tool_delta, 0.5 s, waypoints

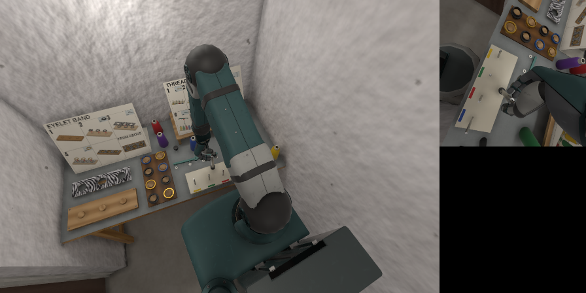R -41 871 465, 60 80 -1, -80 60 1, 26, tips 15 26 125, 21 67 125, 4 67 125. Base. Camera 1021, 0 86 52, 100 0 0

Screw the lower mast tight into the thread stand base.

R502499501500418392500t500500500i500500500m500500500
